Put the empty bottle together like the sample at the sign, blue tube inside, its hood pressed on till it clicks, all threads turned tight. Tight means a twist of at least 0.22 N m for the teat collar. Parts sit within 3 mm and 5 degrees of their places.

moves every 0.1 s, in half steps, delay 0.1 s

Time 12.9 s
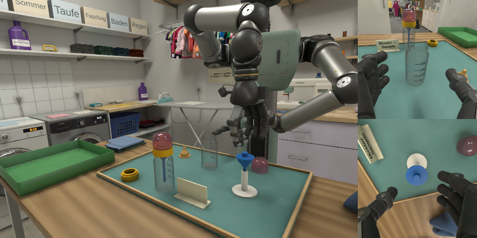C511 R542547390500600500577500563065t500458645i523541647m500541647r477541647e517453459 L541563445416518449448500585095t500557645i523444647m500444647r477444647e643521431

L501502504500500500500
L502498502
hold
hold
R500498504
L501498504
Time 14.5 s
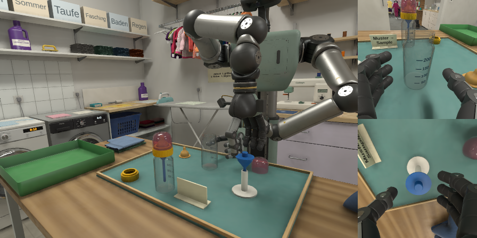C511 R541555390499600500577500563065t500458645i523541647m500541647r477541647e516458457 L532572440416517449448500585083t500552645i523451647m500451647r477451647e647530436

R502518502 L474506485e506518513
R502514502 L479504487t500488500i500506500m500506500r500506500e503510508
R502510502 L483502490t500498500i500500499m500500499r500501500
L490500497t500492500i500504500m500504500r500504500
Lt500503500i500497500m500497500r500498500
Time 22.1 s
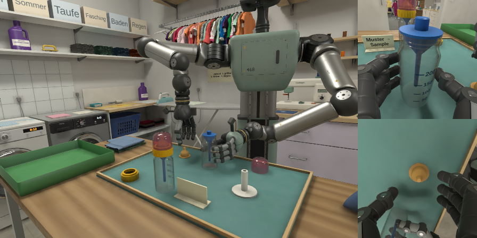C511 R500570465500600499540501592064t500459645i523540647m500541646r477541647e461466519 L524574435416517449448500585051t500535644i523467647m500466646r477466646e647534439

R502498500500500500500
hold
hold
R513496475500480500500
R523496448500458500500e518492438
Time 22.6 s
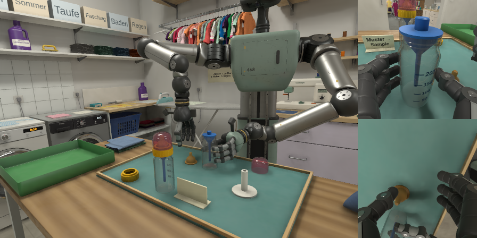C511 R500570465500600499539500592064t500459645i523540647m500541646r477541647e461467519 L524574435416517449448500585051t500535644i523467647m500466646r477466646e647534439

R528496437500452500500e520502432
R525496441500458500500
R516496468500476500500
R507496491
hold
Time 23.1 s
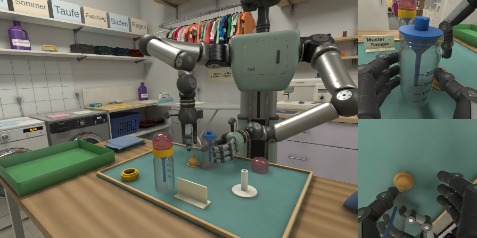C511 R505570451500600500506500600064t500459645i523540647m500541646r477541647e465466505 L524574435416517449448500585051t500535644i523467647m500466646r477466646e647534439

hold
R506496483499480488500
R509494463499460474500
R509492457502454470500
R511494461503456472500
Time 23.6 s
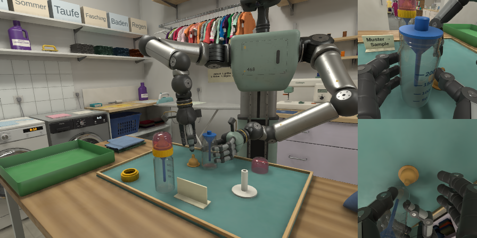C511 R506569446513599502488500599064t500459645i523540647m500541646r477541647e465467505 L524574435416517449448500585051t500535644i523467647m500466646r477466646e647534439

R509496477502474482500
R505496493
hold
hold
R501518504t500502500i500498500m500498500r500498500
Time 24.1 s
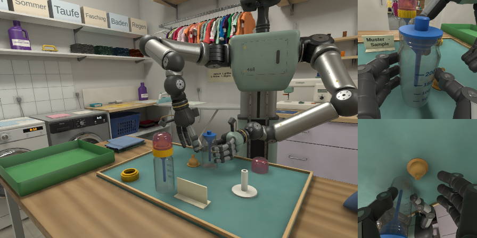C511 R508569442523597506472500596064t500459645i523540647m500541646r477541647e467467501 L524574435416517449448500585051t500535644i523467647m500466646r477466646e647534439

R503538504t500505500i500495500m500495500r500495500
R503544504
R502536500t500504500i500495499m500495500r500495499
R502530500t500507499i500496499m500496500r500496499
R502526502t500501500i500499500m500499500r500499500e508504485
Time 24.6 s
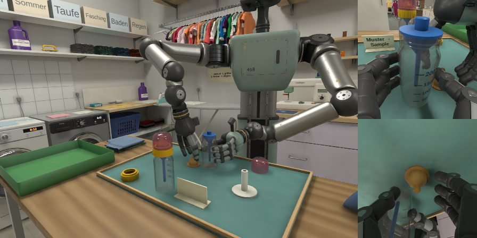C511 R508578442523597506472500596055t500463645i523535647m500536646r477535646e467471499 L524574435416517449448500585051t500535644i523467647m500466646r477466646e647534439

R502520502t500505500i500497500m500497500r500497500e508504487
R502514502t500499500i500500501m500499500r500500501
R502508502500500500500
Rt500498500i500501500r500501500
hold
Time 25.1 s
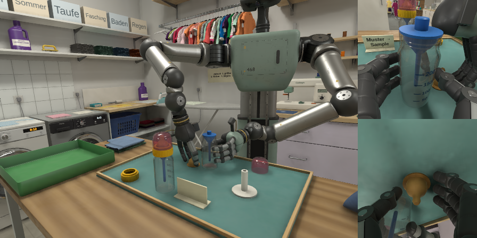C511 R508583442523597507472500596050t500465645i523534647m500533646r477534647e468473497 L524574435416517449448500585051t500535644i523467647m500466646r477466646e647534439

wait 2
R504498500
hold
R504496500
hold
Li500517496
hold
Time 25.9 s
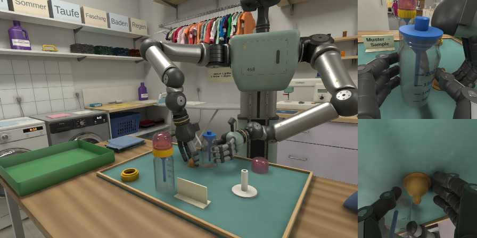C511 R508583442523597507472500596051t500465645i523534647m500533646r477534647e468473497 L524574435416517449448500585051t500535644i523467646m500466646r477466646e647534439

Rt500501500i500498500m500498500r500498500
Rt500505500i500495500m500495500r500495500
Rt500508500i500491500m500492500r500491500
Rt500511500i500489500m500489500r500489500
Rt500502500i500499500m500499500r500499500
Rt500504499i500498499m500498499r500498499
Rt500499500i500498500m500499500r500498500
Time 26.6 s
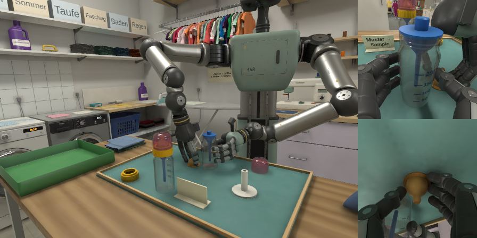C511 R508583442523597507472500596036t500472645i523526647m500526647r477526647e468473497 L524574435416517449448500585051t500535644i523467646m500466646r477466646e647534439

Rt500501500i500499500m500499500r500499500
Rt500504500i500498500m500498500r500498500
hold
R502496500m500498500
R502484500i500498500m500496500r500498500
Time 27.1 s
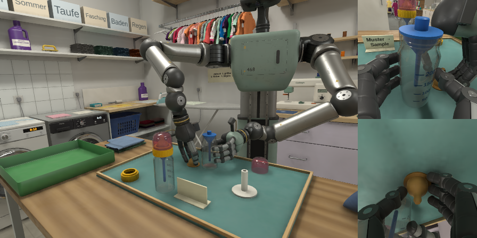C511 R508583442523597507472500596033t500474645i523524646m500525647r477524646e468473497 L524574435416517449448500585051t500535644i523467646m500466646r477466646e647534439

R504468502t500503499
R504450502t500503499i500498500r500498500
R504436502t500504499i500498500r500498500
R504420500m500497499
R506408501
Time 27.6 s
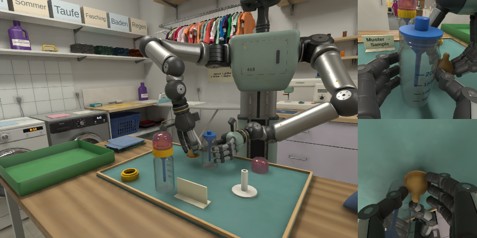C511 R508571442523597506472500596030t500476644i523521646m500524647r477521646e467469500 L524574435416517449448500585051t500535644i523467646m500466646r477466646e647534439

R506402499i500499500m500496499r500499500
R508400499e507454507
R510400497
R515400496m500495499
R521402493e523440495
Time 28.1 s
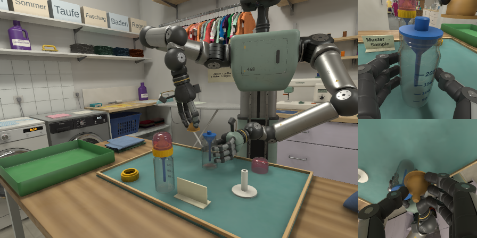C511 R509544441523597506472501596029t500477644i523520646m500524647r477520646e467458504 L524574435416517449448500585051t500535644i523467646m500466646r477466646e647533439

R530410488e530436486
R549444476502498500500
R562486469
R550526474
R526546487
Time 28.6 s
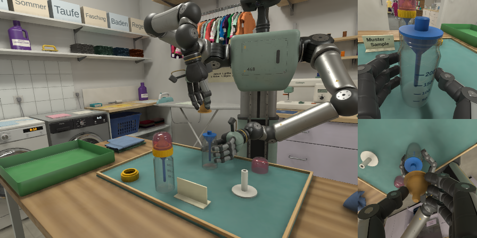C511 R521530435522597507472499596029t500477644i523520646m500524647r477520646e474446499 L524574435416517449448500585051t500535644i523467646m500466646r477466646e647533439

R510534497
R504510502
hold
hold
R504518502494500499500
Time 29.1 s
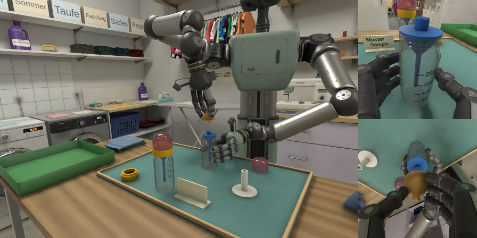C511 R522536434523597507472500596029t500477644i523520646m500524647r477520646e474449495 L524574435416517449448500585051t500535644i523467646m500466646r477466646e647533439

R504540502490500499500
R501546504492502499500
R501542504
R502534502498500500500
R504526500e503506492
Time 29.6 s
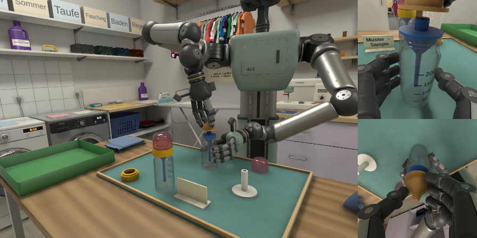C511 R522547435524597502472505596029t500477644i523520646m500524647r477520646e472455497 L524574435416517449448500585051t500535644i523467646m500466646r477466646e647533439

R504518502
R504512502
R502506502
hold
hold
R502500502500502500500t500502500m500496499
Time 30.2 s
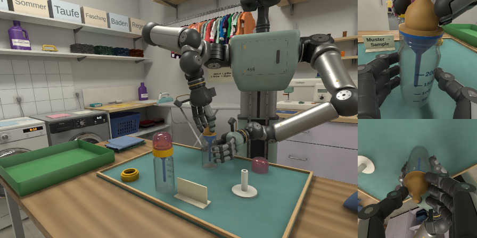C511 R523551435524597502472505596029t500477644i523520646m500524647r477520646e472456496 L524574435416517449448500585051t500535644i523467646m500466646r477466646e647534439

R501500504500504500500t500501500m500499500
R501500504500504500500t500499500m500501500
R501500504502504500500i500501500r500501500
R504500502502506500500t500499500i500502500m500501500r500502500
R504498502t500498500m500501500
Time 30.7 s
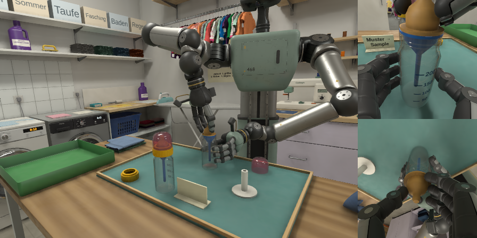C511 R522551435524597501475505597031t500476644i523520646m500525647r477520646e471456497 L524574435416517449448500585051t500535644i523467646m500466646r477466646e647534439

R504484502t500496500i500504500m500503500r500504500
R500468502t500491500i500508500m500506500r500508500
R484460498500498502500t500489500i500511500m500509499r500511500
R465460492500494504500t500488500i500513500m500511499r500513500
R437474486499490506500t500488500i500513500m500511499r500513500
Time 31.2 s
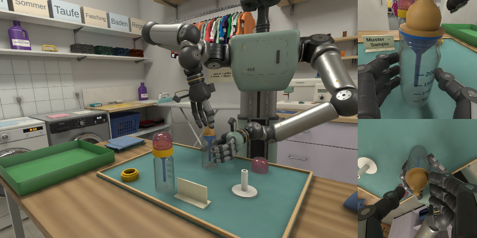C511 R521546435523597501476505597043t500469644i523528646m500530647r477528646e471454498 L524574435416517449448500585051t500535644i523467646m500466646r477466646e647534439

R416492480499486508500t500487500i500513500m500512500r500513500
R404502478499484508500m500508500
R402502478497482508500e509490489
R406502478497482510500
R402500478497480512500
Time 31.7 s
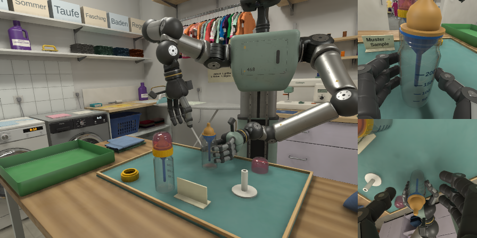C511 R498543429518598503463504593072t500454644i523544646m500544646r477544646e472452498 L524574435416517449448500585051t500535644i523467646m500466646r477466646e647534439

R404502480497480512500i500501500
R404504478497480512500
R402508478497480512500
R406512478497480512500 Lt500470491
R416530482495480509500e510534465
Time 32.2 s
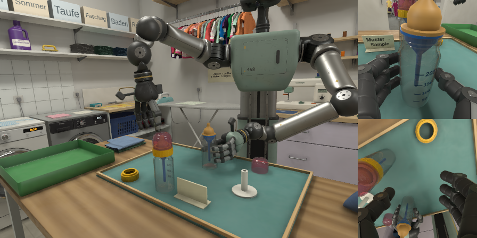C511 R471545423509600503446502584073t500453644i523545646m500545646r477545646e475451493 L524574435416517449448500585051t500535644i523467646m500466646r477466646e647534439

R423552484495482509500e504554466
R445574489497484508500e499568474
R469584492497486508500e496570481
R488582499497490506500e496566487
R498566502498496504500e497554492
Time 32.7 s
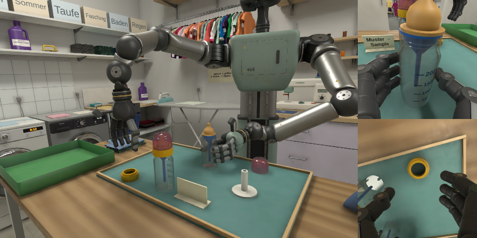C511 R453561418502600501433500574074t500453644i523545646m500545646r477545646e476465486 L524574435416517449448500585051t500535644i523467646m500466646r477466646e647534439

R502536502498498502500e499528496
R504510502
hold
hold
R506516503
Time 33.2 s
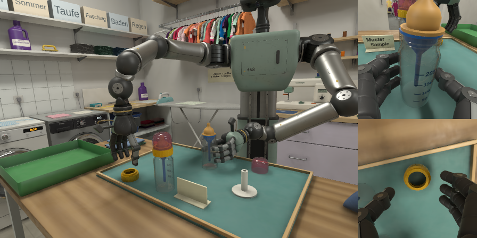C511 R452570418500600500431500573074t500453644i523545646m500545646r477545646e475471485 L524574435416517449448500585051t500535644i523467646m500466646r477466646e647534439

R508534503500500502500
R506540501
R506538501e505538489
R504532502
R501526504
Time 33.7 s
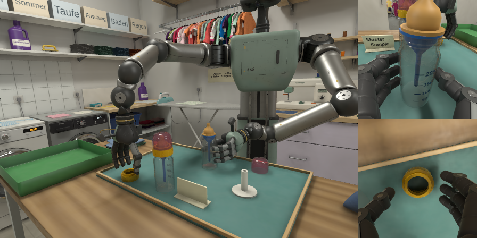C511 R453579418500600500431500573074t500453644i523545646m500545646r477545646e476477484 L524574435416517449448500585051t500535644i523467646m500466646r477466646e647534439

R502518502
R504514502
hold
hold
hold
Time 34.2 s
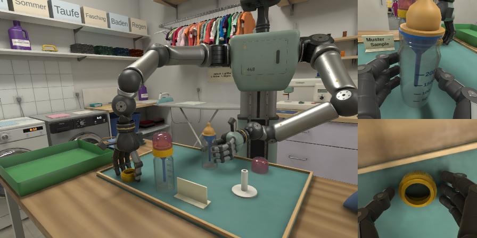C511 R453584419500600500431500573074t500453644i523545646m500545646r477545646e476480484 L524574435416517449448500585051t500535644i523467646m500466646r477466646e647534439

hold
Rt500504500i500496500m500496500r500496500
Rt500508500i500493500m500493500r500493500
Rt500511500i500490500m500489500r500490500
Rt500512500i500489500m500488500r500489500
Rt500512500i500488500m500488500r500488500
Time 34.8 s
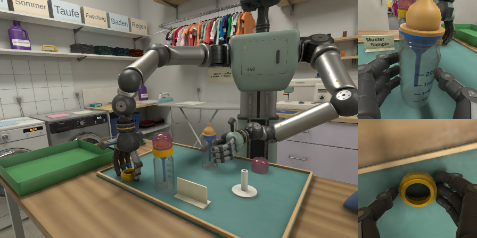C511 R453584418500600500431500573059t500461644i523537646m500537646r477537646e476480484 L524574435416517449448500585051t500535644i523467646m500466646r477466646e647534439

Rt500504500i500499500m500498500r500499500
Rt500515497i500496499m500491499r500496499
Rt500526493i500491498m500484497r500491498
R502490502t500529491i500488497m500481496r500488497
R502476502t500530490i500485497m500475495r500485497
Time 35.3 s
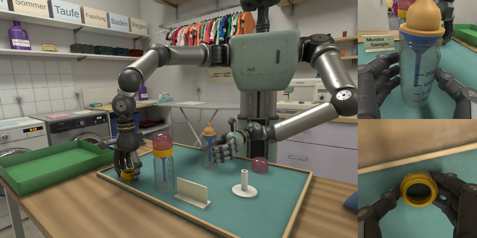C511 R453584418500600500431500573053t500466644i523530646m500537647r477530646e476480484 L524574435416517449448500585051t500535644i523467646m500466646r477466646e647534439

R506456503500496500500t500530489i500485496m500474494
R510438503500488500500t500530490
R519424506500478500500
R537416511500468500500
R557416515500458500500
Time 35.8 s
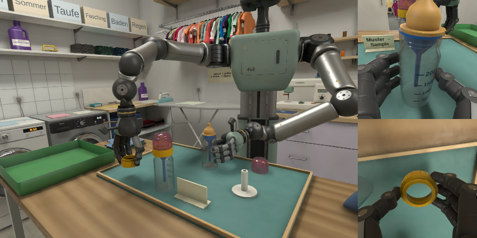C511 R456569419500600500423500564053t500467644i523529646m500537647r477529646e474473487 L524574435416517449448500585051t500535644i523467646m500466646r477466646e647534439

R576428519500452500500
R588442521502448500500
R592450521502444500500
R596452522500442500500
R594452524500442500500e509456507
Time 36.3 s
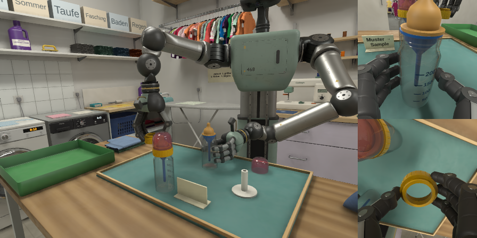C511 R477552424499600500402500520053t500467644i523529646m500537647r477529646e471460495 L524574435416517449448500585051t500535644i523467646m500466646r477466646e647534439

R596452524500440500500e516448502
R596452524502442500500e519454496
R594454524502446500500e519466490
R594454522500448498500e525456491
R596458522500452498500e532450488
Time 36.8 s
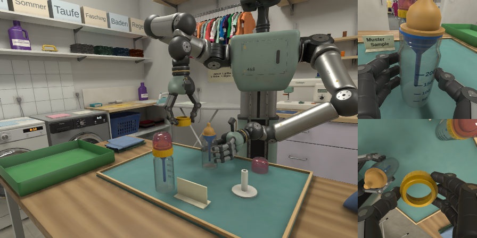C511 R502540430499600499406499467053t500467644i523529646m500537647r477529646e474449496 L524574435416517449448500585051t500535644i523467646m500466646r477466646e647534439

R598466524502456500500e532460482
R584490520502466500500e525482477
R563522514500478500500
R535538508500488498500
R514540504 Li500518495
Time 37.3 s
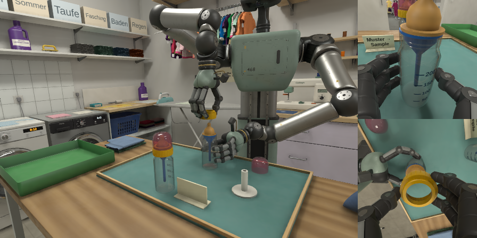C511 R523538435499600500421499439053t500467644i523529646m500537647r477529646e481441492 L524574435416517449448500585051t500535644i523467646m500466646r477466646e647534439

R504532502
R502524502
R502514502
hold
hold
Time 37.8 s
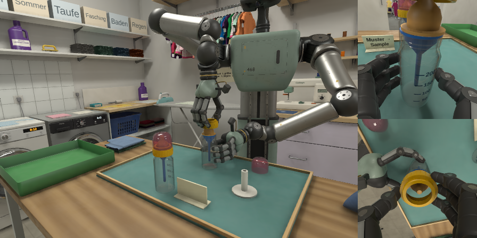C511 R523545435500600500422500438053t500467644i523529646m500537647r477529646e481445489 L524574435416517449448500585051t500535644i523467646m500466646r477466646e647534439

hold
R502510502
R500522504498500502500
R500526504
R500522504
R502518502
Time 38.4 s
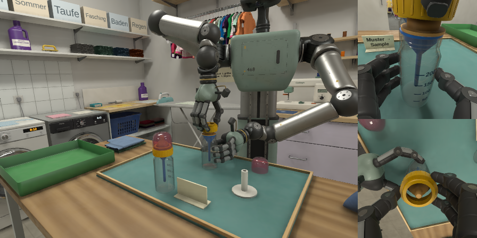C511 R523549435500600499422499438053t500467644i523529646m500537647r477529646e480447488 L524574435416517449448500585051t500535644i523467646m500466646r477466646e647534439

R504516500
hold
R502502502
hold
hold
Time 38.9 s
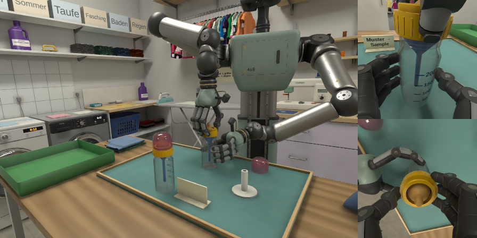C511 R523553435500600499422499438053t500467644i523529646m500537647r477529646e480449487 L524574435416517449448500585051t500535644i523467646m500466646r477466646e647534439

R502506502
R502512502500508500500
R502512502500546500500
R502512500502586500500e501514490
R502512498500606500500e501516490
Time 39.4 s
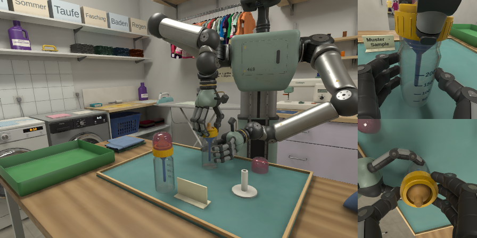C511 R523553435500600499414500449052t500467644i523529646m500537647r477529646e479450487 L524574435416517449448500585051t500535644i523467646m500466646r477466646e647534439

R502510498500610500500e499518492
R502500500500608500500i500487498 L504498502500500500500
R500502500500608500500
R500502498500608500500
R500502498500608498500
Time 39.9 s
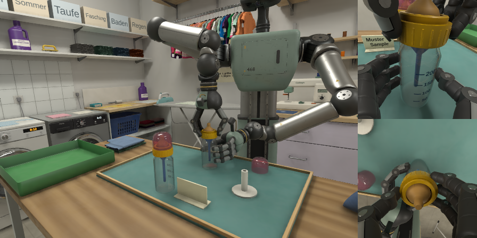C511 R523555435499600500411500546052t500467644i523529646m500537647r477528646e479454486 L524574435416517449448500586051t500535644i523467646m500466646r477466646e647533439

R498502500498610498500e494512503
R498502500498610498500
R498502500498608498500e502496500
R498502500498608498500
R498502500498608500500
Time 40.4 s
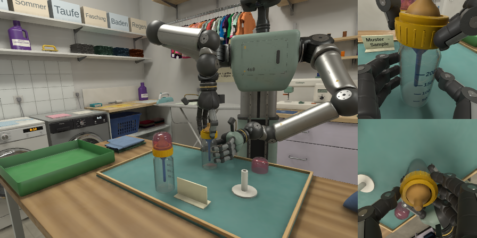C511 R523555434500600500492500600052t500467644i523529646m500537647r477528646e478456486 L524574435416518449448500586051t500535644i523467646m500466646r477466646e647533438

R496502501500610500500e496512500
R498502502498610498500e502492502
R498502502498610500500
R498502504498608500500e498506502
R498502504498608500500
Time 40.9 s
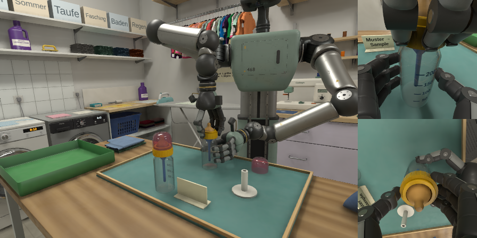C511 R522555434500600500580500560052t500467644i523529646m500537647r477528646e478457487 L524574435416517449448500586051t500535644i523467646m500466646r477466646e647533438

R498502504500610500500e502496498
R500502504500610500500
R500502504500608500500e500504498
R500500504500610500500
R501500504500610500500e504496497
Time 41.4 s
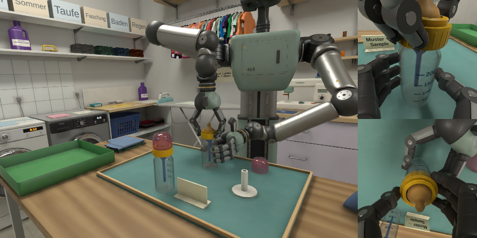C511 R522555435500600500593500464052t500467644i523529646m500537647r477528646e477457487 L524574435416517449448500586051t500535644i523467646m500466646r477466646e647533439

R501502504500610500500e504490499
R503502504500608500500
R504500502500610500500
R502502502500610500500e499514496
R502502502500600500500
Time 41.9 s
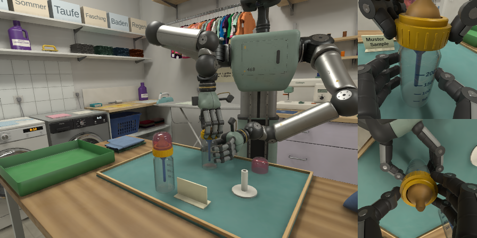C511 R522555435500600499518499402052t500467644i523529646m500537647r477528646e476458487 L524574435416517449448500586051t500535644i523467646m500466646r477466646e647534439

R502500502502564500500
R502500502502524500500
hold
hold
R502502502500502500500t500523494i500490498m500480496r500490498
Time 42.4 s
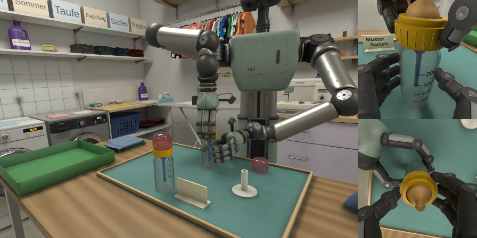C511 R523555435500600500470500405052t500467644i523529646m500537647r477528646e476459487 L524574435416518449448500586051t500535644i523467646m500466646r477466646e647533439

Rt500508498i500497499m500493499r500497499
R500500502500504500500t500499500i500501500m500501500r500501500
hold
R502500502500504502500i500501500m500501500r500501500
R502500502500496502500t500500499i500501500m500501500r500501500
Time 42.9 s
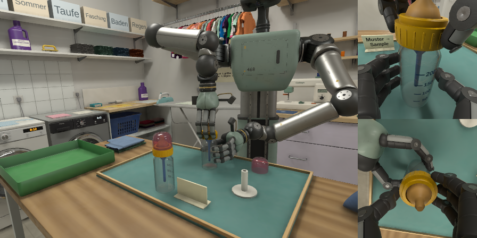C511 R523555435500600499467499406056t500464644i523530646m500538647r477529646e476460487 L524574435416517449448500586051t500535644i523467646m500466646r477466646e647533439

R500500502500456500500t500498500i500503500m500503500r500503500
R500500502500414502500t500494500i500510500m500507500r500510500e506488497
R500498502500396502500t500490501i500514500m500508500r500513500
R502496500500392502500t500493501m500505500
R500496500500390502500i500505500m500501499r500505500e506488497
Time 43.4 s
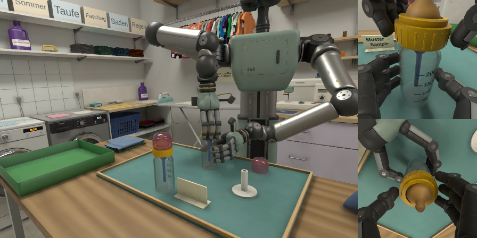C511 R522556436499600499517499402067t500460644i523539646m500544647r477537646e477458487 L524574435416517449448500586051t500535644i523467646m500466646r477466646e647534439

R500498500500390502500t500499500i500500501m500499500
R502498500500392502500i500498500m500498500e509486495
R502498500500392502500m500497500
R502498498500390502500i500499500e511486493
R502498498500388502500
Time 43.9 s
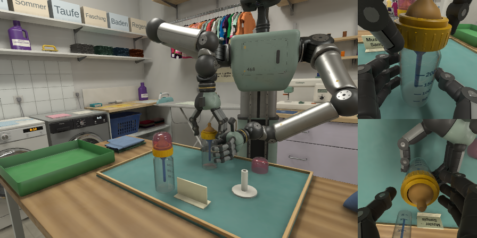C511 R522555435499600499593500463071t500456645i523543646m500544647r477542646e478454487 L524574435416517449448500586051t500535644i523467646m500466646r477466646e647533439

R502498498500390502500e511482495
R502498500500392502500
R504496500500392502500
R504498500500390502500e503504494
R504500500500392502500
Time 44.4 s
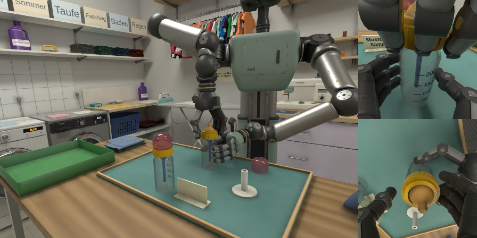C511 R522555434499600499579501561069t500456645i523543647m500543646r477542646e480450487 L524574435416517449448500586051t500535644i523467646m500466646r477466646e647534439

R504500500500390502500
R506498501500390502500e500506496
R506496501500390502500
R504498502500392502500
R504498502500390502500e502500496
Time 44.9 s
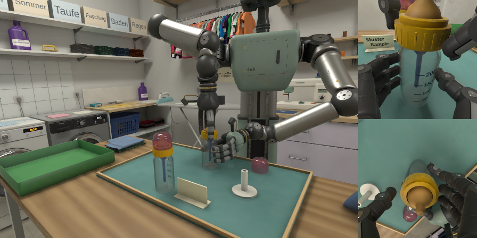C511 R522555434499600499489500599069t500456645i523543647m500543646r477542646e480451486 L524574435416517449448500586051t500535644i523467646m500466646r477466646e647534439

R506498503500392500500
R506498503500392500500
R503498504500392502500e502498498
R503498504500390502500e496508500
R503498504500390502500
